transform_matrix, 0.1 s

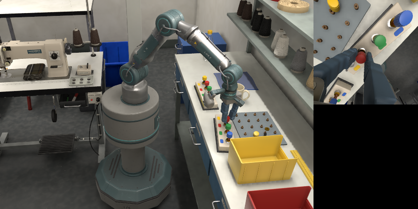R 531 -283 80, -1 -1 -100, -86 -52 1, 23. Camera 357 -1580 1025, -10 82 -56, 99 12 0
matrix: 0.519 -0.855 -0.007 0.531 -0.855 -0.519 -0.006 -0.283 0.001 0.009 -1.000 0.080; gripper: 0.023

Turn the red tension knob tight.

matrix: 0.030 -1.000 -0.002 0.529 -1.000 -0.030 -0.006 -0.276 0.006 0.002 -1.000 0.080; gripper: 0.014
